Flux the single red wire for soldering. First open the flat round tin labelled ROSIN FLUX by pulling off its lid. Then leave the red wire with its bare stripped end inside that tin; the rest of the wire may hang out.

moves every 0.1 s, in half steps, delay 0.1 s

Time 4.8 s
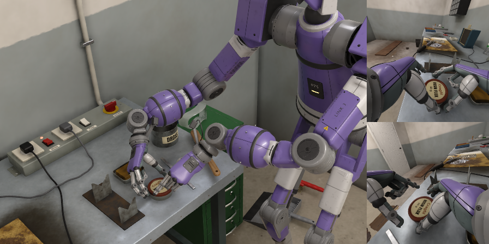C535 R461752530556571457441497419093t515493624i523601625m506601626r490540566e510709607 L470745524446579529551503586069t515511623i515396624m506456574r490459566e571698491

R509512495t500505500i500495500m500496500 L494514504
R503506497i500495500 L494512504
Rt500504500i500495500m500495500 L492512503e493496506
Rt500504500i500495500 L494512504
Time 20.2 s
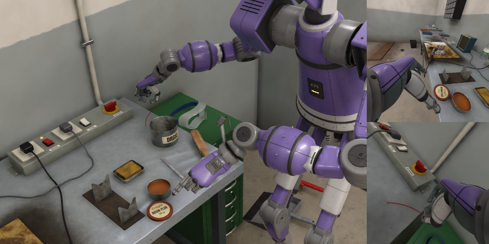C535 R449749646500600500407500536006t518531607i518562608m506543574r490540566e546697650 L488723498452579538562501578066t515509624i515399625m506456574r490460566e591682460

R502532484
R504542484499498497500
R502540490498498499500
R502534496
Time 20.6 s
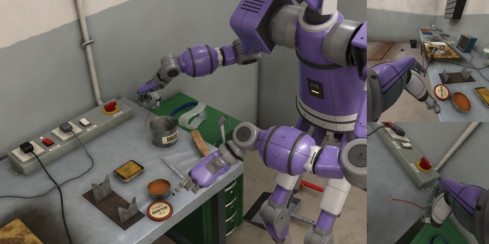C535 R449755644501600500406501535006t518531607i518562608m506543574r490540566e546699649 L488724498452579538562501578066t515509624i515399625m506456574r490460566e591682460

R501526498
R500520500
R500518500
R500512500
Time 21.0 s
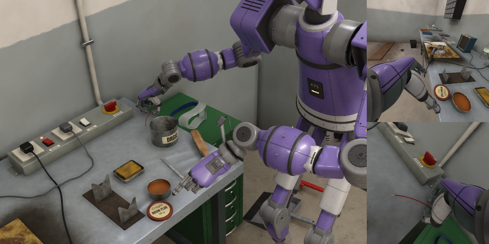C535 R450761644500600499406500535006t518531607i518562608m506543574r490540566e546701647 L488723498452579538562501578066t515509624i515399625m506456574r490460566e591682460

hold
hold
Rt500503500i500498500
Rt500505500i500495500
hold
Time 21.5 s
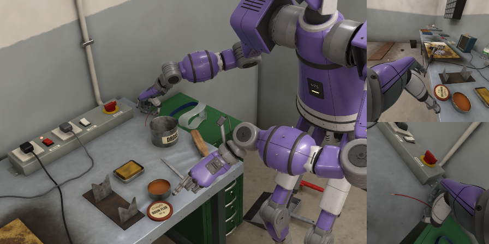C535 R449761644500600500406500535004t518533607i518561607m506543574r490540566e546701646 L488723498452579538562501578066t515509624i515399625m506456574r490460566e591682460

Ri500496501
Rt500502500i501496501
Ri501495501
Rt500502500i501495500
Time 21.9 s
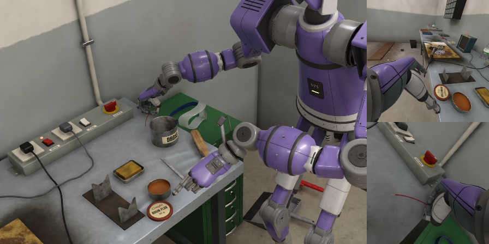C535 R449761644500600500406500535000t518537607i519555608m506543574r490540566e546701646 L488723498452579538562501578066t515509624i515399625m506456574r490460566e591682460

Rt500503500
Rt500504500i500496499
Rt500504500i500496499
R502502501t500505500
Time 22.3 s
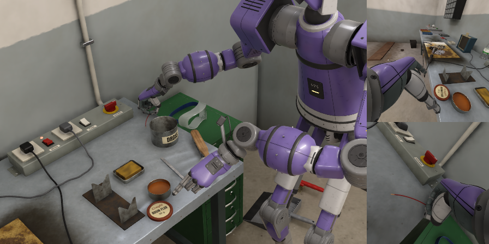C535 R449761643500600499406500535000t518539607i519551608m506543574r490540566e546701646 L488723498452579538562501578066t515509624i515399625m506456574r490460566e591682460

R501496503t500501499i500499499
R501490503t501504497i501496497m500500499r500500499
R500484500t501508495i502492495m500500497r500500497
R500480500t501511494i502490494
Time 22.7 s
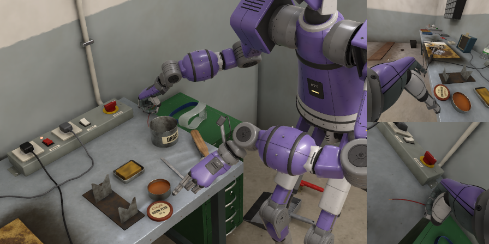C535 R450760644500600499406500535000t517540607i519551608m506543574r490540566e546701647 L488724498452579538562501578066t515509624i515399625m506456574r490460566e591682460

R500474500m500500497r500500497
R498468499m500500497r500500497
R498458499m500500497
R500452500i502490493m500500497r500500497
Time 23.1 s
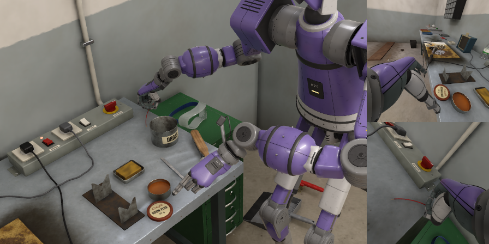C535 R449754643500600499406500535000t518540607i519551608m506543569r490540561e547700648 L488723498452579538562501578066t515509624i515399625m506456574r490460566e591682460

R500454500m500500497
R500464500m500500497r500501497
R500482500m500500497
Rm500500497r500501498
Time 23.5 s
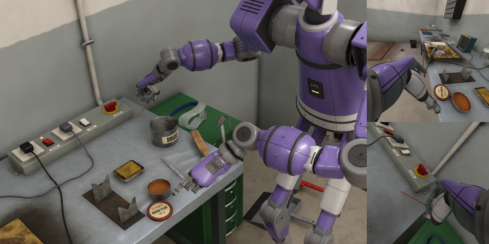C535 R450746644500600500406500535000t518540607i519551608m507544566r490541558e547697651 L488723498452579538562501578066t515509624i515399625m506456574r490460566e591682460

R500500500m500501498r500501498
hold
Rm500501499r500501499
Rr500501500
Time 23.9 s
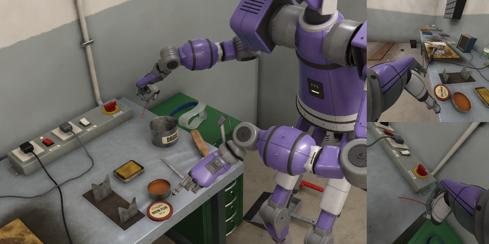C535 R449746644500600500406500535000t517540607i519551608m507544563r490542556e546697651 L488723498452579538562501578066t515509624i515399625m506456574r490460566e591682460

hold
hold
hold
hold
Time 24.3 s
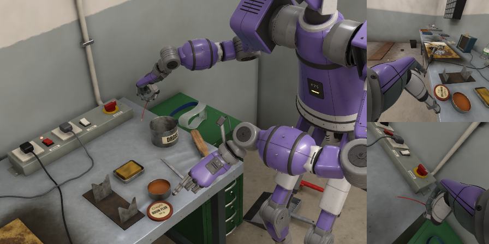C535 R450746644500600500406500535000t517540607i519551608m507545563r490543556e546697651 L488723498452579538562501578066t515509624i515399625m506456574r490460566e591682460

hold
hold
hold
hold
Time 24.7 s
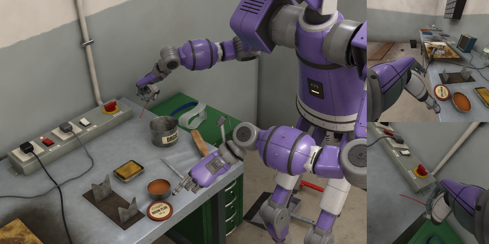C535 R450746644500600500406500535000t517540607i519551608m507545563r490543556e546697651 L488723498452579538562501578066t515509624i515399625m506456574r490460566e591682460

hold
hold
hold
hold
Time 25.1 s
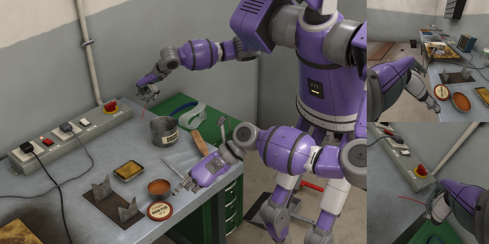C535 R450746644500600500406500535000t517540607i519551608m507545563r490543556e546697651 L488723498452579538562501578066t515509624i515399625m506456574r490460566e591682460

hold
hold
hold
hold
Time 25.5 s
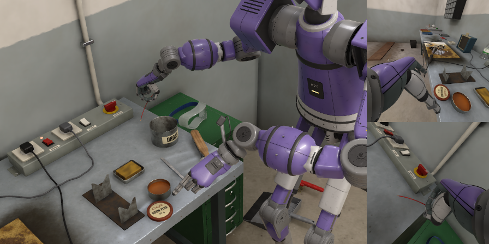C535 R450746644500600500406500535000t517540607i519551608m507545563r490543556e546697651 L488723498452579538562501578066t515509624i515399625m506456574r490460566e591682460

hold
R502484490500498500500
R504464476500496500500
R504444458500494500500
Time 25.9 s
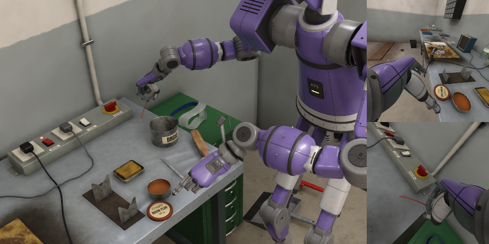C535 R450744642500600499406500534000t517540607i519551608m507545563r490543556e547697651 L488723498452579538562501578066t515509624i515399625m506456574r490460566e591682460

R507436447500492500500
R508440430500490500500
R511452411501486498500e473492502
R513468397501484498500e467496497
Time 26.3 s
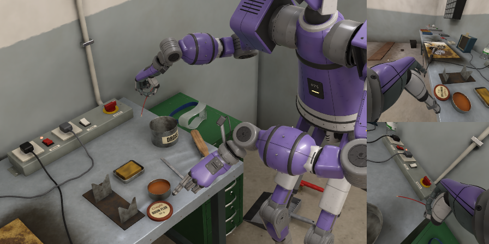C535 R451732630500600500404500528000t517540607i519551608m507545563r490543556e545695652 L488723498452579538562501578066t515509624i515399625m506456574r490460566e591682460

R514482393500484500500e464502492
R515492391500484500500
R513496391500482500500
R514498389498482499500
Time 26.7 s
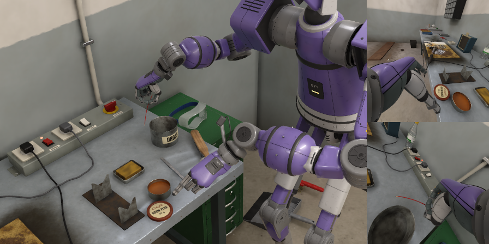C535 R454728608500600501401500517000t517540607i519551608m507545563r490543556e537695651 L488724498452579538562501578066t515509624i515399625m506456574r490460566e591683460

R514502389498484499500
R514502389498484499500
R513500391500484500500
R514500393500484500500
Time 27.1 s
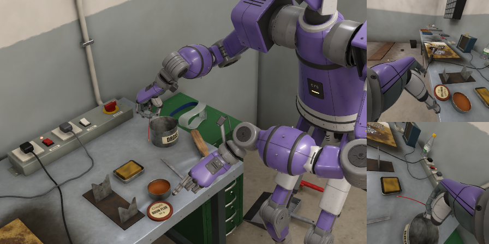C535 R456729586500600500400500506000t517540607i519551608m507545563r490543556e527698644 L488723498452579538562501578066t515509624i515399625m506456574r490460566e591683460

R515502391498482499500
R514506400498484499500
R513510408498486499500
R512514420500488500500
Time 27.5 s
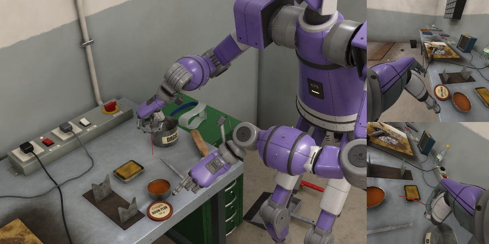C535 R458729567500600501400500496000t517540607i519551608m507545563r490543556e516701633 L488723498452579538562501578066t515509624i515399625m506456574r490460566e591683460

R510518428498488499500
R508526440498490499500
R506532448498492499500
R506530459500494500500
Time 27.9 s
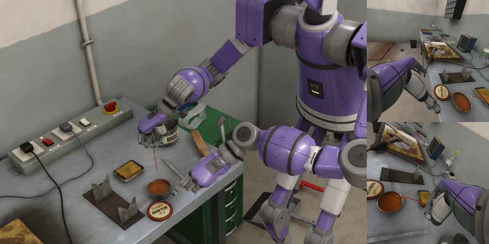C535 R460734551500600501401501487000t517540607i519551608m507545563r490543556e512706622 L488723498452579538562501578066t515509624i515399625m506456574r490460566e591683460

R504522469499496502500
R502512484
hold
hold
